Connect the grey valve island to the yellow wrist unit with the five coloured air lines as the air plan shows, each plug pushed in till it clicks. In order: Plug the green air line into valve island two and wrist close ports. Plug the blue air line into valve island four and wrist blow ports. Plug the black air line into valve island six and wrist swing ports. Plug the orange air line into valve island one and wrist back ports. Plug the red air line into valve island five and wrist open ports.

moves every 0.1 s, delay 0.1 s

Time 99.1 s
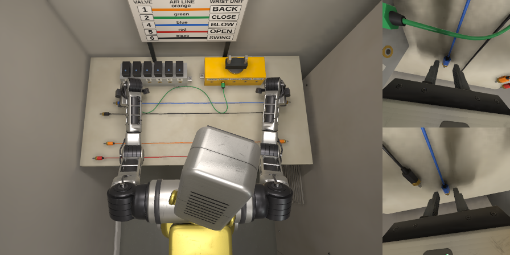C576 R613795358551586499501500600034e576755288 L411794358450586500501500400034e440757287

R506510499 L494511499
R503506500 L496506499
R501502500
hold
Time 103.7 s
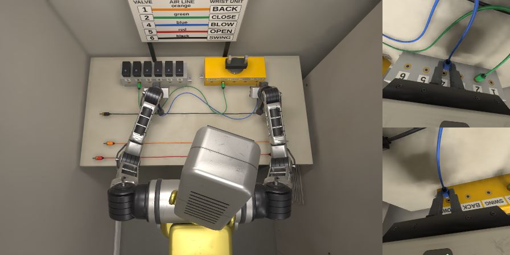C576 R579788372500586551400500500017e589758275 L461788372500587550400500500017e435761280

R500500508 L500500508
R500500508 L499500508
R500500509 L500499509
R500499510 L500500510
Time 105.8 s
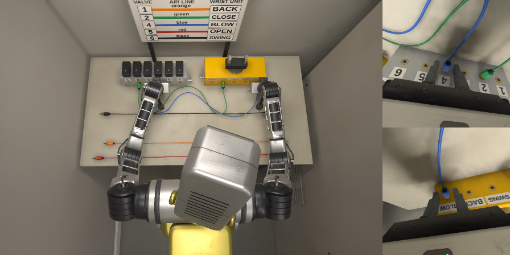C576 R579788378500586552400500500034e588757279 L461788377500587550400500501034e437758284

R500500500 L499500499
R500494497500503500500 L499494497500498500500
R501487494500506500500 L498487494500494500500
R503483490500510500500 L495481490500489500500
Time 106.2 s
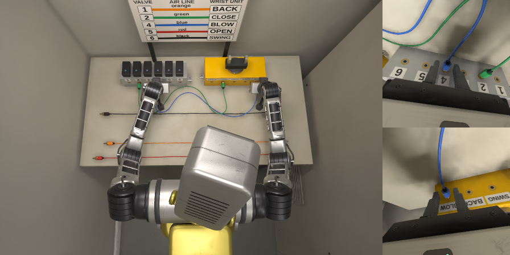C576 R579787377501586552400500501034e588757279 L461787377500587550400500500034e436758284

R504483488499515501500 L491478486500485500500
R505487488499518501500 L485483485500482500500
R505492489499519500500 L479491486500481500500
R506497489500519500500 L474498488500481500500e495503494
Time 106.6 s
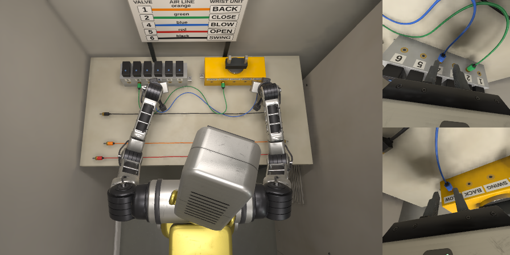C576 R581780373510586550402499521034e586758278 L457779371490587549402500479034e437759283

R506499490500519500500 L472502488500481500500
R506501490499519500500 L471504488500481500500
R507502490499518500500 L471505488499481500500
R507503490500518500500 L471505488499481500500
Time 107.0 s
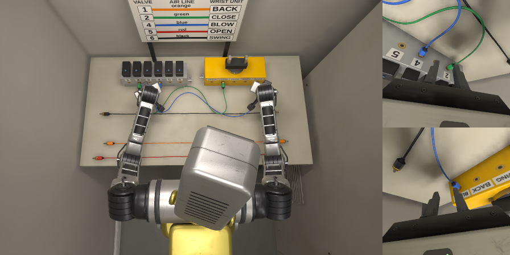C576 R583779368524586545412499548034e582760278 L445779366477587544412501453034e436761280

R507504490500519500500 L471504488500481500500
R506505491500519500500e493501502 L471504487500481501500
R506505491499519500500 L471504487500482501500
R507505490499519500500 L472505487500481500500
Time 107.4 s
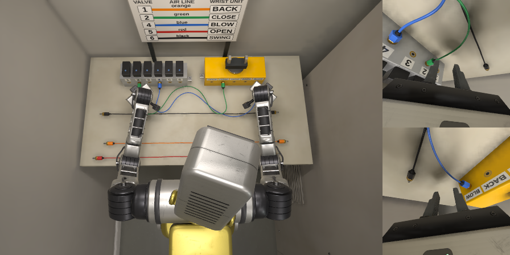C576 R586781364535586537428499570034e578761278 L433781361466587536429501430034e435762277

R506505489500519500500 L472505488500481500500
R506505489500519500500 L473505487500481500500
R506506488499519501500 L472504487500481500500
R507506487499519501500 L472505487500481500500
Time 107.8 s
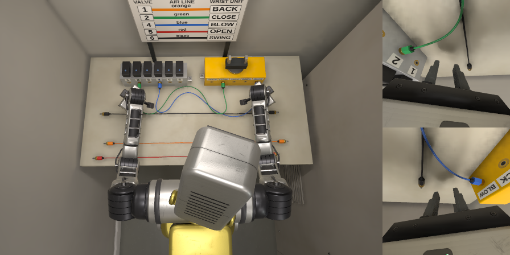C576 R589783359543587525451499587034e575761279 L421783356457587525451501413034e434762276

R507507487500518500500 L472505487499481500500
R507508485500518500500 L472507486499482500500
R507508484500518500500 L473508486500482501500
R507508484499516500500 L476510486500484501500e493499497
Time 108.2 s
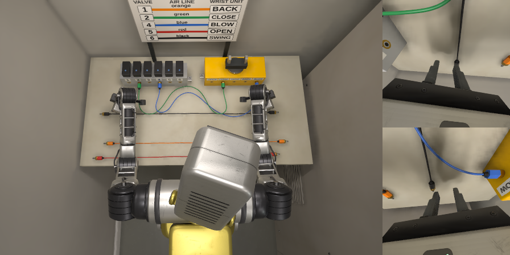C576 R592786353548587510480499598034e570762279 L407786349452587510480500402034e433762276

R507508485499513500500 L480509488500487500500
R505507488500509500500 L485507491500491500500
R504505491500506500500 L489506494500494500500
R502504494500504500500 L493504497500496500500
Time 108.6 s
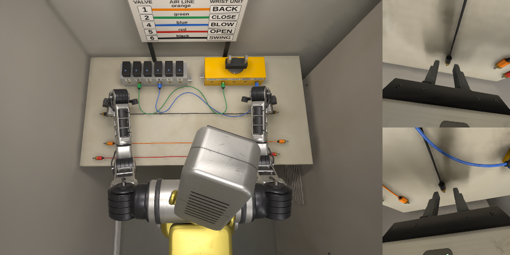C576 R594789347549587502496500600034e570763277 L400789345450587502496500400034e431762275

R501503496 L496502498
R501501498500501500500 L499501500500499500500
R501500499 L500500500
hold
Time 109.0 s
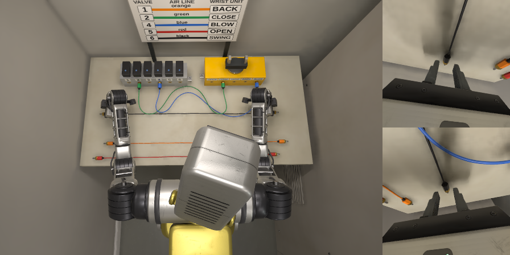C576 R595790345549587500500500600034e569763276 L398790344450587500500500400034e431762275

hold
R502504500 L498504500
R505509500 L495509500
R508514499500499500500 L492513499
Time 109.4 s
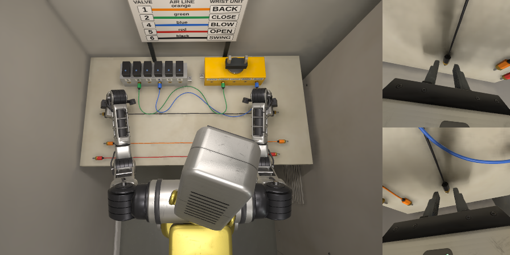C576 R596792345549587500500500600034e569763276 L397791344450587500500500400034e431762275

R509515499 L492515499
R508514500 L493514500
R506511500 L494511500
L496506500
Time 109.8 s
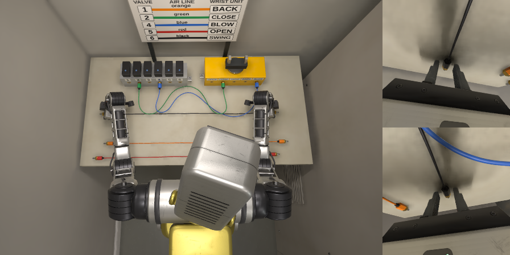C576 R599797345549587500500500600034e571764274 L394797344450587500500500400034e430762274

R502501500
hold
R500500500500500500466 L500500500500499500466
hold
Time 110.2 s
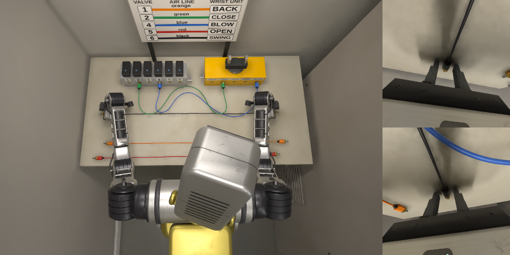C576 R600798345549587500500500600025e571764274 L393798344450587500501500400028e430762274

L500500500500500500500
hold
R500499500 L501499500
R498494501500497500500 L504494501500503500500
R496488502500494500500 L508488502500506500500
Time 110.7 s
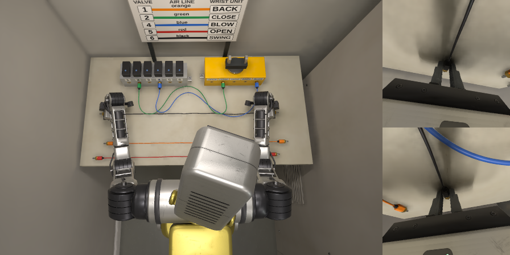C576 R600798345549587500499500600017e571764274 L393798344450587500501500400017e430762274

R492481504500489500500e507500499 L515479503500511500500
R488476506500485500500 L522473506500515500500
R484478507500482500500 L530476508500518500500
R481483508500481500500 L535483509500519500500
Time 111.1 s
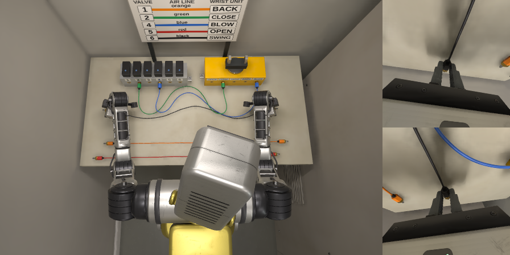C576 R596789347548587510481500598017e573764273 L401789346451587509482501402017e430763272

R479488508499481500500 L540490509500519500500
R478492509500481500500 L544494510500519500500
R477495509500481500500 L545497510500519500500e507502499
R476497509500481500500 L545498510500519500500
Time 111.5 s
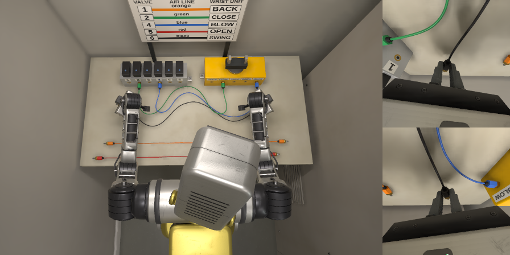C576 R587785351544587522454500589017e574764273 L419785350455587523455500411017e433764271

R475497509500481501500 L545498510500519500500
R475497509500481501500 L546497510500519499500
R476498509500481500500 L546497509500519499500
R476498509500481500500 L546498509500520500500
